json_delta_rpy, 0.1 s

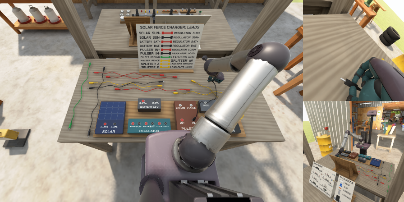R 568 -294 893, 0 0 -100, 27 -96 0, 1, tips 18 35 106, 19 55 109, 7 45 62, -10 42 56, -22 42 51. Base. Head 0 62. Camera 7 152 1643, 47 0 -88, 0 -100 0

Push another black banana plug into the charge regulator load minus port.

{"arm": {"position": {"x": -0.6, "y": 6.5, "z": 7.0}, "rotation": {"roll": -0.2, "pitch": 0.5, "yaw": 0.2}, "grip": 0.00, "ring": {"ring_x": 0.4, "ring_y": 1.7, "ring_z": -0.8}}}
